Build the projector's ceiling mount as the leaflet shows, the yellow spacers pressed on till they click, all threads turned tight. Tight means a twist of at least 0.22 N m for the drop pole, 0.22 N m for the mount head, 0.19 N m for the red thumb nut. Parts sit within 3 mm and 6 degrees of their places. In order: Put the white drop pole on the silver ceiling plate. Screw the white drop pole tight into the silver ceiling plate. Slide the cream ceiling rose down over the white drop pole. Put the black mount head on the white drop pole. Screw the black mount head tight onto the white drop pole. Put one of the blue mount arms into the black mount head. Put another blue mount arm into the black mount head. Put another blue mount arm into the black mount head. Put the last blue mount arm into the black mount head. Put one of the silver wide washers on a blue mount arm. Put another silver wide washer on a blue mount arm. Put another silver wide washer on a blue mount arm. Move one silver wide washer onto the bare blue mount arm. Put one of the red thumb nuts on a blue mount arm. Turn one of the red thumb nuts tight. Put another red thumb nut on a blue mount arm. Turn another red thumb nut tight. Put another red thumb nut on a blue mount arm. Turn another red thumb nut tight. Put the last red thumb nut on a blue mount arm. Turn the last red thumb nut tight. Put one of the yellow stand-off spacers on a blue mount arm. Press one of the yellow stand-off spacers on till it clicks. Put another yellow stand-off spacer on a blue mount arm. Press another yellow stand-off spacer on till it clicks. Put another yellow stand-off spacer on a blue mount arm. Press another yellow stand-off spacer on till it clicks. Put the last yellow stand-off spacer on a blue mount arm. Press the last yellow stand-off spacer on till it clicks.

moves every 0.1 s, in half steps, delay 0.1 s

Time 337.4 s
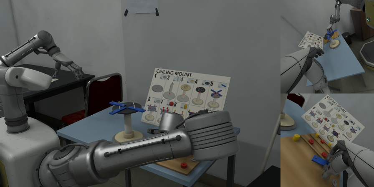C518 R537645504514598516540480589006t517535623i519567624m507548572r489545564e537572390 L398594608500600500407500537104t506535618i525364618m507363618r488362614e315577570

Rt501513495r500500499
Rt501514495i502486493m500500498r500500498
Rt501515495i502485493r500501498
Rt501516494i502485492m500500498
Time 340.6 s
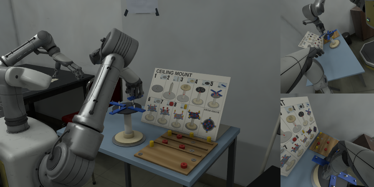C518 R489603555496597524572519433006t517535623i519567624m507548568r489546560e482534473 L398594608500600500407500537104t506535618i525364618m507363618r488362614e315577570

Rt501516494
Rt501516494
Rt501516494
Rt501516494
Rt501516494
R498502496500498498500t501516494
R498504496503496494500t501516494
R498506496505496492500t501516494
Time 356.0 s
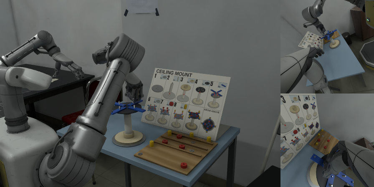C518 R487606554488598514576518438002t518539623i519566624m507547573r489545565e487539476 L398594608500600500407500537104t506535618i525364618m507363618r488362614e315577570

R496502502478500472500t499504499e416510545
R496502500484500477500t499504499
R498506498489500485500t499504499
R500508496495500493500t499504498
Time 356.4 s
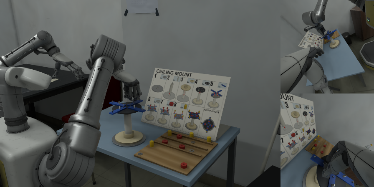C518 R486607555505600500577496437002t518539623i519566624m507547573r489545565e472539483 L398594608500600500407500537104t506535618i525364618m507363618r488362614e315577570

R502508496498500498500t499504498
R500506496t499504498
R500508496t499505498i500496499
R500506496t499505498
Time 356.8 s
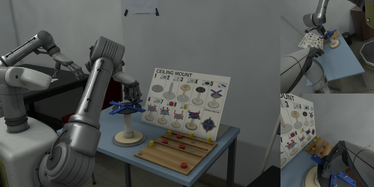C518 R487609554507600499577494437002t518539622i519566624m507547573r489545565e471541485 L398594608500600500407500537104t506535618i525364618m507363618r488362614e315577570

Rt500505499
Rt500505499
Rt500505499
Rt500505498
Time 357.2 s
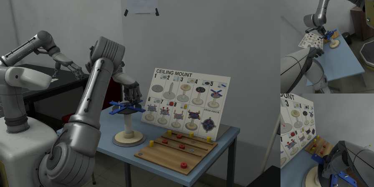C518 R487610554507600499577494437002t518539623i518566624m507547573r489545565e471541485 L398594608500600500407500537104t506535618i525364618m507363618r488362614e315577570

Rt500502499i501498499
Rt500500499i500499500
R500496496t500499500i500501500
Rt500499500
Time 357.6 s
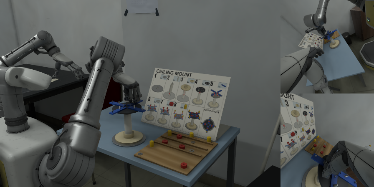C518 R487610554507600499577494437002t518538622i518566624m507547573r489545565e471541485 L398594608500600500407500537104t506535618i525364618m507363618r488362614e315577570

Rt500499500i500502500
Rt499495500i499504500m500500503r500499502
Rt499494500m500500505r500499504
Ri500501500m500500505r500499504
